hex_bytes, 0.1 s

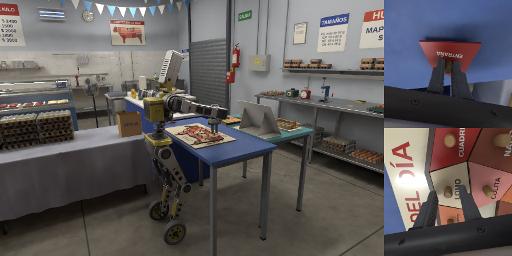R 175 585 1895, 0 100 0, -76 0 -65, 34. L -231 597 2406, -1 100 0, -99 -1 -15, 12. Base. Camera 629, -1 27 96, 100 2 0

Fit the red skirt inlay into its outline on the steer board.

8668397A6800800800AFD8827C47357FE7FF854FEE800800800
